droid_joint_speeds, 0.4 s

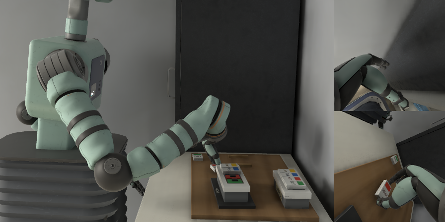R joints 34 35 -12 105 110 -109 -37, 469 -159 891, 31 9 -95, -27 96 1, 26, tips 13 12 104, 12 64 105, 6 37 53. L joints -50 -4 -7 118 23 -26 84, 200 216 673, 63 -58 -52, -28 -79 54, 81, tips 13 10 103, 18 -89 104, 3 -89 105. Torso joints 238. Base. Camera 417 -1433 1301, -7 98 -20, 100 7 0

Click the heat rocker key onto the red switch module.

[-0.04, 0.22, 0.20, 0.37, -0.30, 0.15, 0.82, 0.87, 0.000, 0.000, 0.000, 0.000, 0.000, 0.000, 0.000, 0.000, 0.000, 0.00, 0.00, 0.00, 0.01, 0.00, 0.00, 0.00, 0.00, 0.000, 0.000, 0.000, 0.000, 0.000, 0.000, 0.000, 0.000, 0.000, -0.001, 0.000, 0.000, 0.000]
